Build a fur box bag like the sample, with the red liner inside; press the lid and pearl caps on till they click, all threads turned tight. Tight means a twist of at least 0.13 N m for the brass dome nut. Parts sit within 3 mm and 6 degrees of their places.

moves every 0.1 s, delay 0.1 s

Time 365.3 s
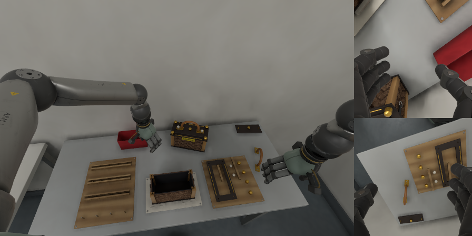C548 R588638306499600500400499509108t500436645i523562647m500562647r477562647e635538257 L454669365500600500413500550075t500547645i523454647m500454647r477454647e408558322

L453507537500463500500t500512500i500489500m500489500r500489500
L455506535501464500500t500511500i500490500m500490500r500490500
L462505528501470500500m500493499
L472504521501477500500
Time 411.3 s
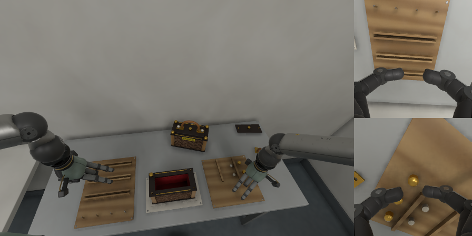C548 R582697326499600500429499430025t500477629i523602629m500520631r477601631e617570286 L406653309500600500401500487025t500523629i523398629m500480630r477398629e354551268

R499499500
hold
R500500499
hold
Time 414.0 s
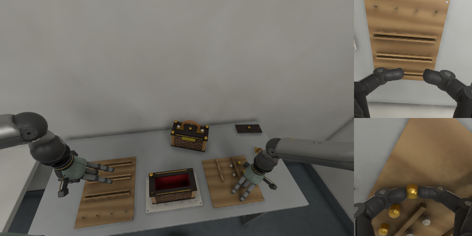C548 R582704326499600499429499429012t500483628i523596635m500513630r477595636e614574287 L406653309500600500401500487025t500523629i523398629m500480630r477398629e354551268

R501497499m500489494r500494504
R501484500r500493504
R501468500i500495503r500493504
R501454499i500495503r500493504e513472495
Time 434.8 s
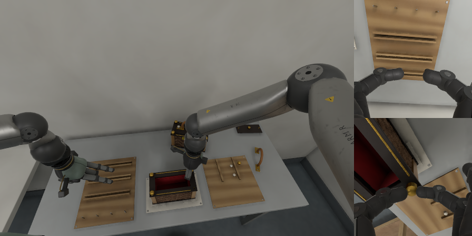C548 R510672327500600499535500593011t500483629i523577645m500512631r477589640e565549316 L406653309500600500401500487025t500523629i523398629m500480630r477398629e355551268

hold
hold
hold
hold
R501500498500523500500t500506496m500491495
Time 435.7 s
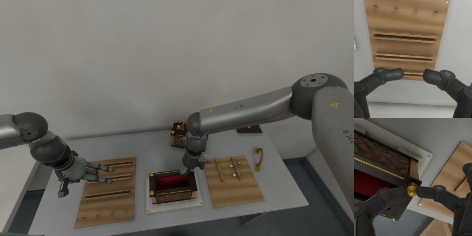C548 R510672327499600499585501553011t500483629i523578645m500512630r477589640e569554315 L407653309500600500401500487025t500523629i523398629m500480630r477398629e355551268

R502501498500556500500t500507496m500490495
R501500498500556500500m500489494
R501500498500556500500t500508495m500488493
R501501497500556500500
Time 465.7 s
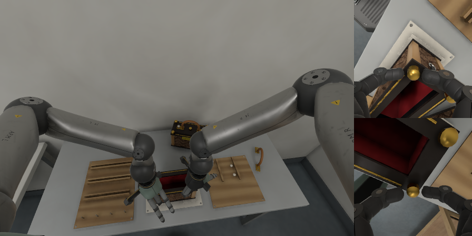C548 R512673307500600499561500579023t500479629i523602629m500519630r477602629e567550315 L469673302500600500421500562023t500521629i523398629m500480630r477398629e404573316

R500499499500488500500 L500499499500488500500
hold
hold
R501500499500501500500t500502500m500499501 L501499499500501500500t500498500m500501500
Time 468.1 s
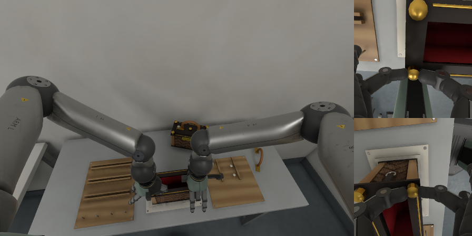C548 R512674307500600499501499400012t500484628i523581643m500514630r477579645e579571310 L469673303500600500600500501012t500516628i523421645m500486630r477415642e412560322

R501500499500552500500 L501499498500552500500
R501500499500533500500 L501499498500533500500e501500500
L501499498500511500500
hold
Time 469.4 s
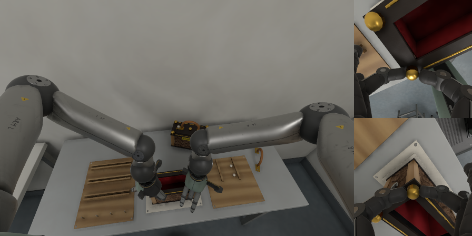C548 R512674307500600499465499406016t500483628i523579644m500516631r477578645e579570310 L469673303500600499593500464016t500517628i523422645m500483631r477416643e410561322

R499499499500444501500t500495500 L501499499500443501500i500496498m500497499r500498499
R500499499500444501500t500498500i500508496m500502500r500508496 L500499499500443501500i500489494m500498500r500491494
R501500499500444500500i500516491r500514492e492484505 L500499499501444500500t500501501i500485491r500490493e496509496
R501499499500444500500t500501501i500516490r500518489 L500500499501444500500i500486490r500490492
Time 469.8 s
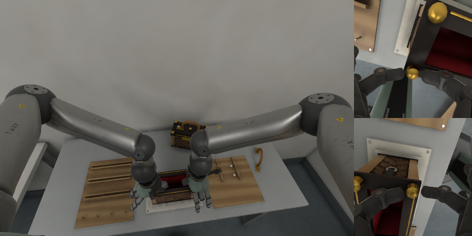C548 R512674307500600499555499417023t500478628i523583643m500519630r477582643e575562312 L469673303500600499583500555022t500521628i523412640m500480630r477409639e407567319

R500499499500444500500i500514490r500513491 L500500499500445500500i500490492r500492494
R500499498500444500500i500509493r500510492 L500499499500444500500i500493494r500493494e497507497
R500499499500443500500i500506495r500507495 L501499499500443500500i500495496r500493494
R500499499500443500500i500504497 L501500499500444500500r500496497
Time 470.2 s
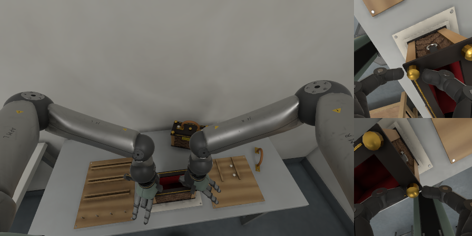C548 R512674307500600499597500475022t500479629i523598632m500519630r477598633e572557314 L469673303500600500525500597023t500521629i523401631m500480630r477403634e406570318

R501500499500445500500e495494501 L501499499500444500500r500496496
R501500499500445500500r500501499 L500499499500444501500
R501500499500444501500r500501499e501500500 L500499499500444500500e500502499
R501499499500447500500 L500500498500448500500e502496503
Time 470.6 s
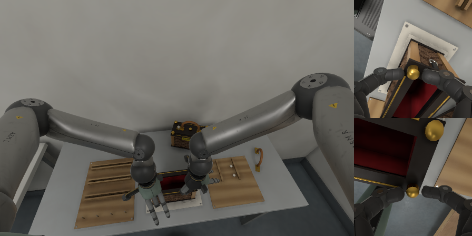C548 R513675307500600499583500556022t500479629i523603629m500519630r477602630e569554315 L469674303500600500444500583023t500521629i523398629m500480630r477399630e404574316

R501499499500467500500e498499500 L501499499500467500500
R500499499500489500500 L501499499500489500500
hold
L500499499500500500500
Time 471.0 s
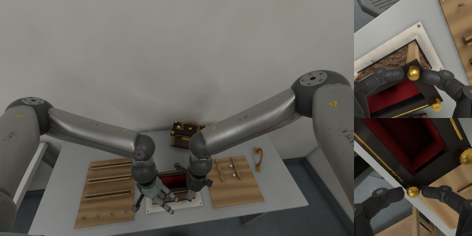C548 R513674307500600499545501589022t500479629i523602629m500519630r477602629e569553315 L469673303500600500411500545023t500521629i523398629m500480630r477398629e404573317

Rt500502500m500499500 Lt500498500m500501500
Rt500505500m500495500 L500499499500501500500t500495500m500505500
R500499499500501500500
R500499499500502500500t500504500m500495500 L501500498500502500500t500496500m500505500
Rt500501500m500501500 Lt500497500m500502500
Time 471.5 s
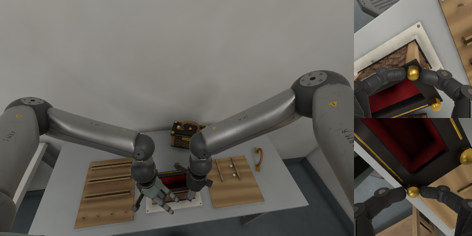C548 R512674307500600499546501589016t500483629i523602629m500516631r477602629e569553315 L469673303500600500411500546016t500518629i523398629m500484630r477398629e404573317

R501499499500502500500t500502498i500498501m500494497r500498502 L501499499500502500500t500499498i500501501m500505497r500501501
R501499499500505500500t500505496i500494505m500488493r500495505 L500499499500505500500t500495496i500506505m500510494r500504504
R500500499501522500500t500508495i500494505m500484491r500494505 L501500499501522500500t500492494m500515491r500506505
R500499499501541500500t500508495i500494505r500494505 L501499499501541500500i500506505r500506505
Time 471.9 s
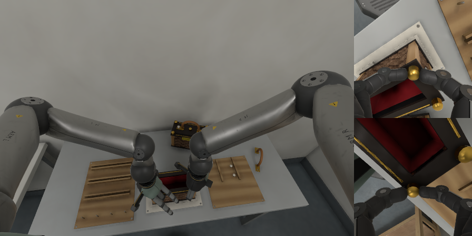C548 R513674307500600499550501587013t500483629i523600631m500514630r477601631e569553315 L469673302500600499414500550014t500517628i523399631m500486630r477399630e404573317

R500499499500552501500t500509495i500494505m500485492r500494505 L501499499500552500500t500491496i500506505m500514493r500506505e505490505
R500499499500555501500i500493505r500493505 L501499499500555500500i500507505r500506505
R500499499500555500500i500493504r500493505 L501499499500555500500i500507505r500507505
R500499499500556500500i500493504 L500499499500555500500i500507504e506490504
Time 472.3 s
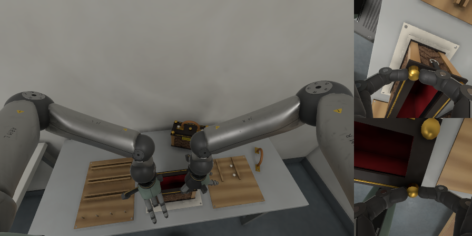C548 R512674307499600499594501533012t500484628i523593637m500514630r477593637e574559313 L469673303500600500468500595012t500516628i523407637m500487629r477406636e406569318

R500500499500556500500t500509495i500493504r500495503 L501500499500556500500t500491495i500507504
R500500499500556500500i500493504 L501500499500557500500i500506504r500504502
R501499499500555500500i500493504r500497502e504512496 L501499499500556500500i500506503r500504503
R501500499500557500500r500497502 L501499499500556500500i500504502r500505503
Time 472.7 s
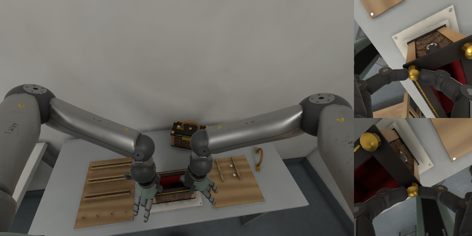C548 R512674307499600499582500443012t500484628i523583643m500514630r477586641e578567311 L469673303500600499558500582012t500516628i523416642m500487630r477413641e409564320

R501500499500557500500 L501500499500556500500e509488505
R501500499500556500500r500499500 L501500498500556500500i500502501r500499499
R501500499500556500500e501506498 L501499498500557500500r500500499
R502499499500555500500e499498501 L501500499500556500500e503496501
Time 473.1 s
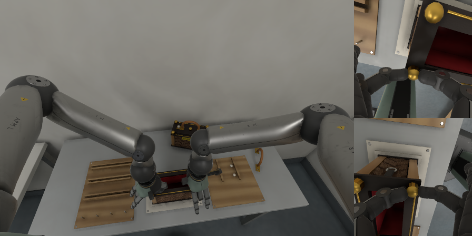C548 R512673307499600499521499402012t500484628i523579645m500514630r477584643e580572309 L469673303500600499598500521012t500516628i523419644m500487630r477416643e412560322

R502499499500556500500i500499500r500497501 L501500499500556500500t500492496i500502500m500515492r500503502e501501500
R501500498500552500500e499497501 L501500498500552500500r500505503
R501500498500532500500i500499500r500496502 L501500498500532500500
R501499498500512500500r500496502 Lr500501500
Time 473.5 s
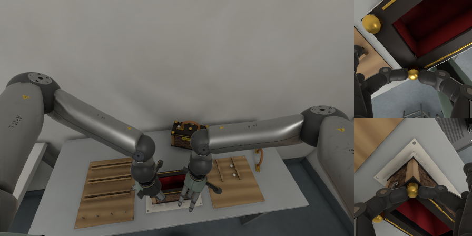C548 R512674307500600499443499418012t500484628i523578645m500514630r477582643e580571309 L469673303500600499582500443011t500516628i523422645m500487630r477418644e413559323

L501500499500501500500
Li500500501r500500499
Rt500507497m500488494 Lt500494497m500512494r500501500
R501500499500499500500t500502499m500496498r500501500 Lt500498499i500501500m500504498
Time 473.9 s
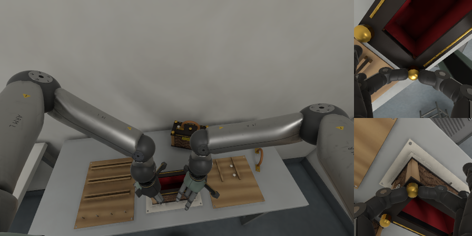C548 R512674307500600499434499425012t500484628i523578645m500514630r477578645e579571309 L469673303500600499576499434011t500516628i523421645m500486630r477420644e413558323

R501500499500498500500t500499500m500500501 L501500499501498500500t500501500m500501500
R501499498500498500500m500501500 Li500500499m500499500r500499500
R501499498500494500500t500499500 L501499498500495500500t500501500
R501500498500476500500t500499500m500501499 L501499498500477500500t500501500
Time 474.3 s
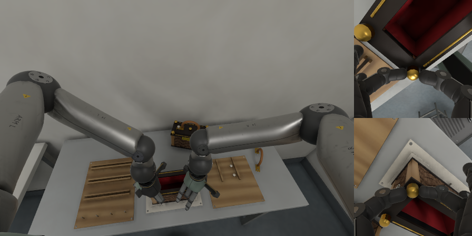C548 R512674307500600499438499421015t500482629i523578645m500516631r477579645e579571310 L469673303500600500578500438015t500517628i523423645m500484631r477420644e413558323

R500500499500458500500t500497500m500503500e497489504 L500500498500457500500t500504500i500498499m500498499r500499500
R500499499500448500500t500496500m500504500 L500500499500447500500m500497499
R499499499500445500500t500496500m500502500 L500499499500445501500
R500499499500444500500t500498500i500511494m500501500r500510494e493484505 L500499499500444500500i500493497r500494497
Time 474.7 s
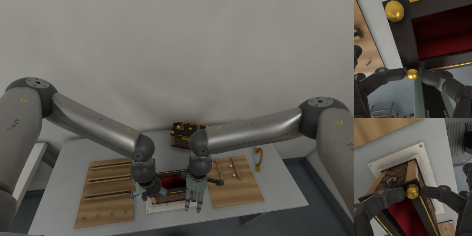C548 R512674307500600499495499400021t500480628i523578645m500519631r477579645e577567311 L469673302500600499600500495020t500520627i523421644m500482630r477419644e410562321

R501499499500444501500i500516491r500516490 L500499499500444500500t500501501i500489494m500499501r500488493
R500499499500444500500i500516490m500501500r500517489 L500500499500444500500i500486492r500485490e496507497
R500500499500445500500i500514490r500513491 L501500499500445501500i500488493r500488491
R500499499500444500500r500508493e491484504 L501499500500444501500t500500501i500488492r500492494
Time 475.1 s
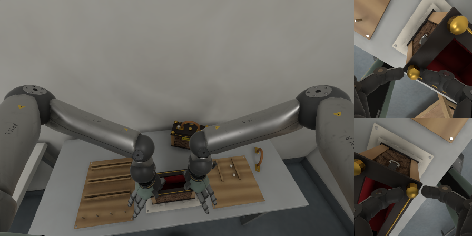C548 R512674307500600500571500430023t500478628i523593636m500519631r477595635e574561313 L469673302500600499570500571023t500521628i523409637m500480631r477406636e407566320

R501499499500444500500i500506495r500505496 L500499499501444500500i500492494r500493494
R501499499500443500500i500504497 L500500499501443500500i500495496r500496497
R500499498500444500500r500504496e495494501 L500500499500444500500i500497497r500497497
R500499499500444500500r500502498 L500499499500444500500r500498498
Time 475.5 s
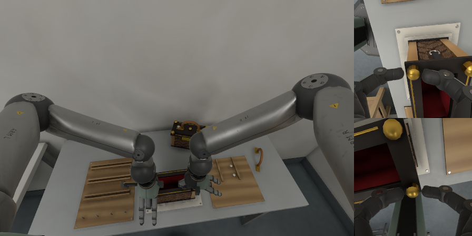C548 R513674307500600500600500507024t500478628i523602629m500520631r477601631e570554314 L469674303500600500493500600023t500521629i523398630m500480631r477399631e406570318

R501500499500444500500r500502498e501500500 L501499499500444500500r500497497
R501500499500444500500r500503497 L501499499500444500500i500496497e498506498
R501499499500449500500 L500499498500448500500i500496496e503496502
R501499500500468500500 L501499499500468500500i500497497
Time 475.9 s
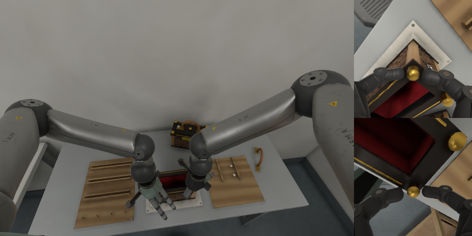C548 R512674307500600500561500580024t500478628i523603629m500520631r477600631e569552315 L469673303500600500421500561023t500521629i523399631m500480631r477400631e404574316

hold
hold
R500499499
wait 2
Rt500503501m500496500r500502498 Lt500497500m500504500r500498498
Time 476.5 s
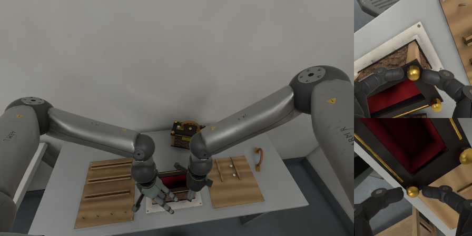C548 R513674307500600499545500589024t500478628i523603629m500520631r477600631e567550315 L469673303500600500411500545023t500521629i523397629m500480631r477400631e404573317

R500499498500501500500t500505501m500495500 L500499498500501500500t500495500m500505500
R500499499500502500500m500495500 L500499498500502500500m500505500
Rt500504500m500495500 Lt500496500m500505500
R501499499500502500500t500503500m500500499 L501500499500501500500t500502500m500502500
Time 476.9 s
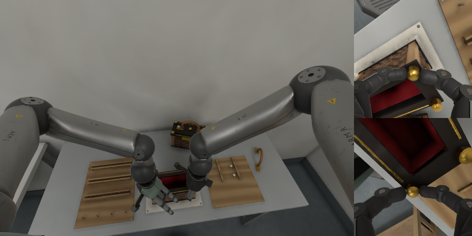C548 R513674307500600499547500588016t500482629i523603629m500516631r477600632e567550315 L469673302500600500412500547015t500518629i523397629m500485631r477400632e404573317

R501499498500505500500t500500499m500496498 L501500499500505500500t500498498i500502502m500506497r500498498e503497502
R500500498500522500500t500504496i500496504m500490494r500500499 L500499499500523500500t500494496i500506505m500511493r500501501e504493503
R500500499500541500500t500507494i500494505m500484491r500497502 L500499499501542500500t500490494m500515490r500504503
R500499499500552500500t500508495i500494505m500485491r500495504 L501499499501551500500t500491495i500506505m500514492r500506505
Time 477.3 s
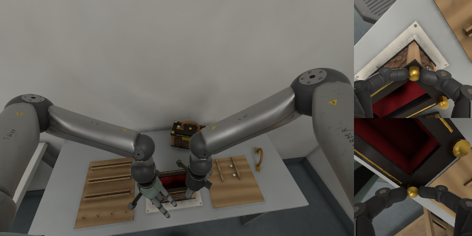C548 R512674307500600499566501575013t500483628i523601631m500514630r477598634e568552315 L469673302500600500425500567013t500517628i523401632m500487630r477402633e405571317

R500499499501555500500t500509496i500494505m500485492r500495503 L501499499500555500500t500490495i500506505m500514492r500506505
R500499499501556500500i500494505r500497502 L501499499500556500500i500507505r500507505e507489505
R500499499501556500500i500493505r500498501 L501499499500556500500i500507505r500504503
R500499499500556500500m500484491 L502499499500556500500i500507504r500502501
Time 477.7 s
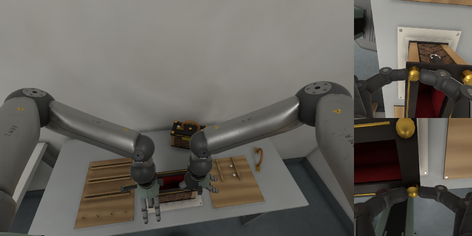C548 R512674307500600500600500501012t500484628i523594637m500514630r477588641e573558313 L469673303500600500499500600012t500517628i523408638m500487630r477411640e407567319

R500499499500555500500 L502499499500555500500i500507504m500515492
R500500499500555500500i500496502r500503498 L502499499500555500500e508488505
R500500499501555500500 L502499498500556500500i500506503r500503502
R501499499501556500500i500495503 L501499498500556500500r500505503
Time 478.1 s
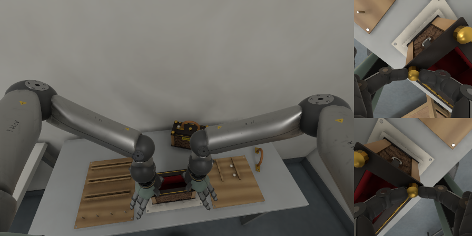C548 R512674307500600499568499427012t500484628i523587641m500514630r477585643e577566311 L469674303500600500574500568012t500516628i523416642m500487630r477411640e410563321

R501499499500556500500i500495503 L501499498500556500500i500505502r500504502
R501500499500557500500 L502499498500557500500
R501500499500556500500e501503499 L501499498500557500500i500503501r500502501e502499500
R501500499500557500500e500497501 L501499498500557500500r500503501
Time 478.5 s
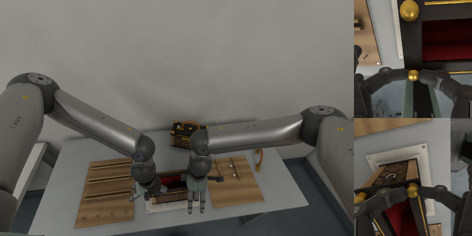C548 R512674307500600499490499401012t500484628i523582644m500514630r477585642e580572309 L469673303500600500599500489012t500516628i523421644m500487630r477416643e412559322

R501500499500552500500 L501499498500552500500e502498501
R501500499500532500500 L501499498500532500500m500516491r500503501
R502500498500512500500 Lr500504502
L500499497500502500500
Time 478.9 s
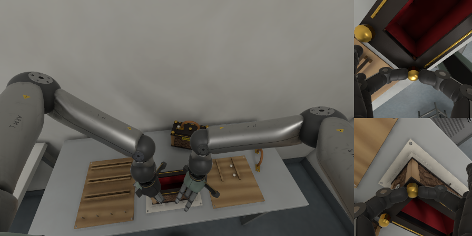C548 R512674307500600499435499424012t500484628i523582644m500514630r477585642e580573309 L469673303500600499576500435012t500516628i523422645m500487630r477420644e413559322

hold
Lt500492496m500514492
Rt500506496m500488493r500503498 Lt500494497m500512494
Rt500502499m500495498r500501499 L500499498500499500500t500498499m500504498
R501500499500498500500t500499500m500500501r500501500 L500499498500498500500t500501500m500501500
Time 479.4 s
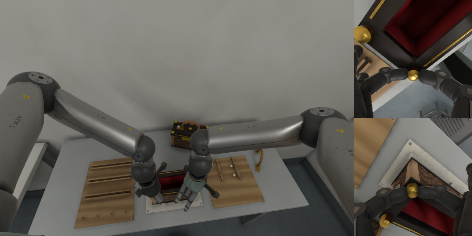C548 R512674307500600499434499425012t500484628i523582644m500514630r477585642e580573308 L469673303500600499575500434012t500516628i523422645m500486631r477423646e413559322

R501499499500497500500m500501500 Lm500499500r500499500
R501499499500494500500t500499500r500502499 L500499498500495500500t500501500
R501500498500477500500t500499500m500500499 L501500498500476500500m500500499
R500500498500457500500t500496500i500503499m500503499r500502499 L501500499500457500500t500503500m500498499
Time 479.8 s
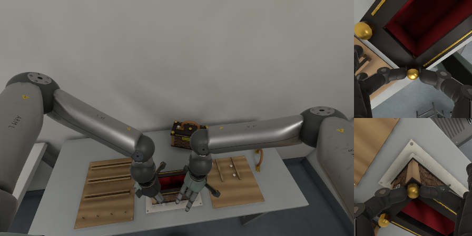C548 R512674307500600499442499419016t500483628i523582644m500516631r477586642e580573309 L469673302500600499581499441016t500518628i523422645m500484631r477421645e412559322

R500499499500447500500t500495500m500504499e495484506 L500499499500448500500t500504500m500497499
R499499499500445500500t500495500 L500499499501445501500t500503500
R500499499500445500500t500498500i500504497m500502500r500506496 L500499499501445501500i500498499r500499499
R500499499500444500500i500511492r500507495 L500500499500444500500i500488494r500489494
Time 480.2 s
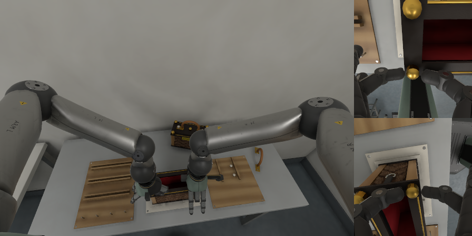C548 R512674307500600499516499401024t500478628i523585642m500519630r477587641e578567311 L469673302500600500599500516022t500521628i523422645m500481630r477422645e409563321

R500499499500444500500t500501501i500512492r500511492 L501499500500444500500i500486492r500486492
R500499499500444500500r500507494e492484504 L500499500500443500500i500484490r500486492e496507497
R501499499500444500500 L500500499500444500500i500486490r500489492
R500499499500444500500i500506495r500504497 L500500498500445500500i500489492r500491493
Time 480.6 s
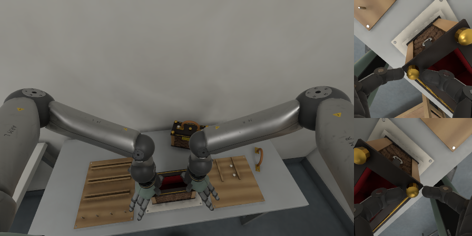C548 R512674307500600500585500447023t500478629i523595635m500520630r477595636e574561313 L469673303500600500553500585022t500521628i523406636m500481630r477407637e406568319

R500499499500445500500i500506494r500505496e491483504 L501499499500445500500r500492493
R501500499500445500500 L500499499500444501500
R501500499500444500500i500503497r500504497e494490502 L500499499500443501500i500499499e499507497
R501499499499444500500r500504497e499497500 L501500499500444500500
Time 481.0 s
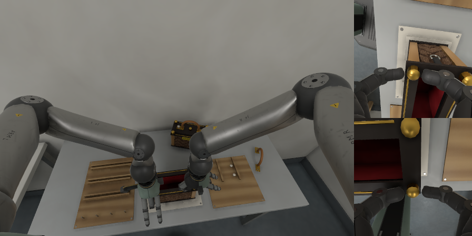C548 R513674307500600500596500528023t500479629i523601630m500520630r477598634e570554314 L469673302500600499472501596023t500521628i523398630m500481630r477399630e405572317

R500499499499445500500r500504496 L501500499501445500500e500502499
R500500498500448500500r500503497 L500499498500449500500e503496502
R501499498500467500500r500504497 L500498499500468500500
R501499499500489500500 L500499499500488500500
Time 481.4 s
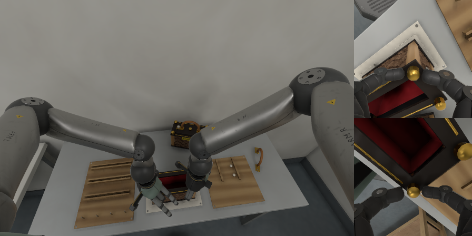C548 R512674307500600499548500588023t500479629i523602629m500520630r477599632e567551315 L469673303500600500413500549023t500521628i523398629m500481630r477398629e404573317

Rr500503497
R500499499r500501499
hold
hold
Rt500504500m500497501 L501499499500501500500t500497500m500503500
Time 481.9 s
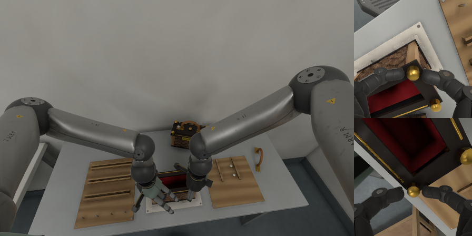C548 R512674307500600499545501589023t500479629i523602629m500520630r477603629e567550315 L469674303500600500411500545023t500521628i523398629m500481630r477398629e404573317

R500499499500501500500t500505500m500496501 L501499499500502500500t500495500m500505500
R500500499500502500500m500495500
R501500499t500504500m500494500 L500500499500502500500m500505500
R501499499500502501500t500503500m500500499 Lt500502500m500501500
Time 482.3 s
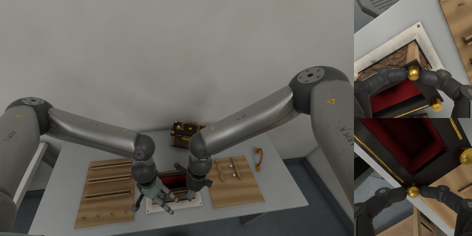C548 R512674307500600499547501588015t500483629i523602629m500516631r477603629e567551315 L469674303500600500412500547015t500517629i523398629m500485631r477398629e404573317

R500499499500505500500t500500499i500500501m500496498r500499501 L500499498500505500500t500498499i500502502m500506497r500502502
R500500499501522500500t500504496i500497503m500490494r500495504 L501499499500522500500t500494496i500506505m500512493r500505504
R500500499501541500500t500507494i500494505m500484491r500494505 L500500499500541500500t500491495i500506505m500515491r500506505
R501499498500551500500t500508494i500494505r500494505 L500499499501551500500i500506505m500513492r500506505e505489505
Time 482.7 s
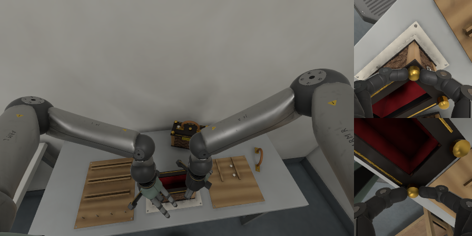C548 R512674307500600500573500568012t500484628i523600631m500514630r477599632e569554314 L469674302500600499432500573012t500517628i523402633m500487629r477402633e405572317

R501499499500555500500t500509495i500494505m500485492r500494505 L501499499501555500500t500491496i500506505m500514492r500506505
R501499499500556500500i500494505r500494505 L501499499500556500500i500507505r500507505
R500499499500556500500i500493505m500485492r500493505 L501499499500556500500t500491496i500507505m500515492r500507504
R500499499501555500500i500493505r500494504e508513497 L501499499500556500500i500506504r500507504e506490504
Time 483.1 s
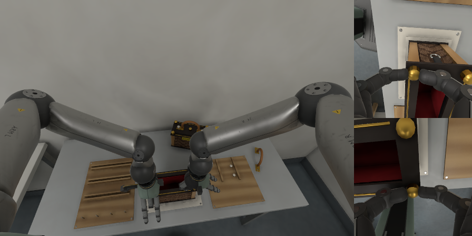C548 R512674307500600499600500502012t500484628i523594637m500514630r477593637e573559313 L469674302500600500498500600012t500517628i523409638m500487630r477408638e406568319

R500499499501556500500i500494504 L501499499500557500500i500506503r500507504
R500499499500557500500i500494503r500496502 L501499499500556500500i500504502r500507504
R500499499500557500500i500497502r500496502 L501500499500556500500i500504502r500507504e508488505
R500499499500555500500i500497502r500496502 L501500499500555500500i500505502r500506503
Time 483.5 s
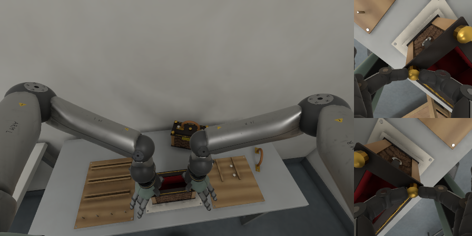C548 R512674307500600499568499427012t500484628i523585642m500514630r477587641e577565311 L469674303500600500573500568012t500516628i523415642m500487630r477417643e409564320

R500500499500557500500i500496502r500495502 L501499498500557500500
R501500499500557500500i500499500r500495502e505511496 L501499498500557500500i500504502r500503501
R501499499501556500500i500499500r500495502 L501500498500557500500i500503501e504496502
R501499499501555500500i500498501r500496502e500501500 L501500498500556500500e501501499
